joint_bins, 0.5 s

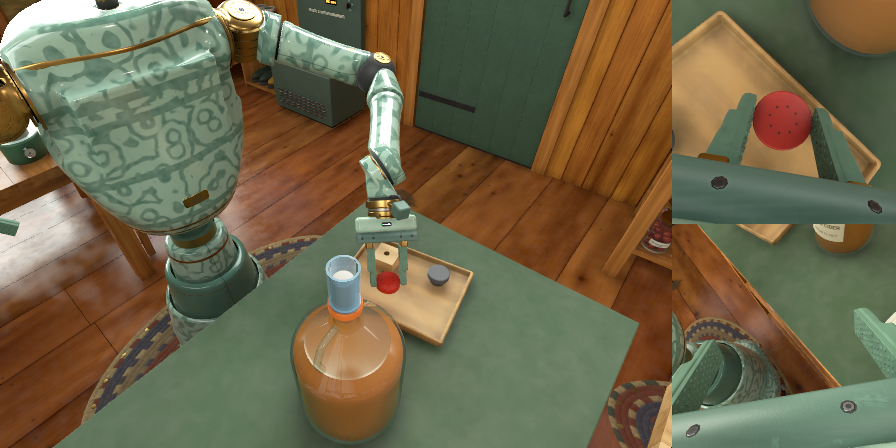R joints 8 68 27 123 -97 105 -63, 363 -311 320, 26 71 -65, 92 -39 -4, 110. L joints 70 47 -84 94 -130 45 2, 580 174 66, 50 -41 -76, -63 -77 0, 46. Torso joints 367. Base. Camera 895 -193 662, -57 45 -68, 66 75 -5

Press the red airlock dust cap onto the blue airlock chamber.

128 128 128 128 128 128 128 255 174 119 132 140 142 175 125 83 129 128 128 128
